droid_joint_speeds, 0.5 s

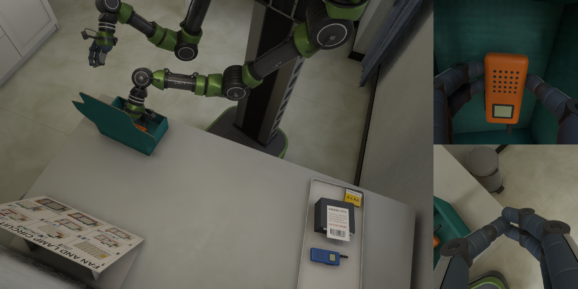R joints 46 10 123 54 -110 83, 490 -475 981, 53 -21 -82, -37 -93 1, 0, tips 0 -4 144, 12 4 146, -12 4 146. L joints -52 34 63 -45 -77 -111, 541 -218 820, 15 4 -99, 96 24 16, 41, tips 0 29 145, 12 -30 146, -12 -29 146. Torso joints 577. Base. Camera 878 427 1904, -40 -29 -87, -64 77 4

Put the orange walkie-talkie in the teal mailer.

[0.00, 0.00, 0.00, 0.00, 0.00, 0.00, 1.00, 0.000, 0.000, 0.000, 0.000, 0.000, 0.000, 0.000, 0.000, 0.000, 0.00, 0.00, -0.05, -0.01, 0.03, 0.03, 0.79, 0.000, 0.000, 0.000, 0.000, 0.000, 0.000, 0.000, 0.000, 0.000, 0.000, 0.000, 0.000, 0.000]
